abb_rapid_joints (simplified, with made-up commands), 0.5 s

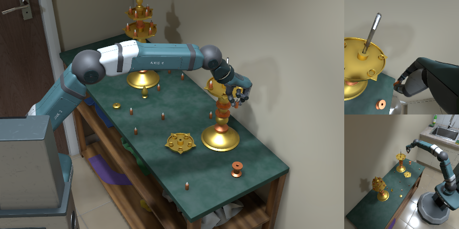R joints 78 33 66 44 0, 212 -669 283, 0 0 -100, 20 -98 0, 1, tips 16 36 124, 16 58 125, 7 45 63. Torso joints 485. Base. Camera -988 -404 1253, 76 -3 -65, -4 -100 0
MoveAbsJ [78.5,33.1,66.4,43.7,-0.1], v10, fine, tool0;
g_MoveTo 0.7;
Set_thumb [15.7,35.6,124.0];
Set_index [15.8,57.9,125.1];
Set_middle [6.9,44.9,62.7];
Set_torso [485.2];
Set_base [0.0,0.0,0.0];

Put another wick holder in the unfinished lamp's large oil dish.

MoveAbsJ [72.0,45.8,41.0,56.0,0.1], v300, fine, tool0;
g_MoveTo 0.0;
Set_thumb [17.2,49.4,119.1];
Set_index [18.1,43.7,119.9];
Set_middle [6.9,45.0,62.7];
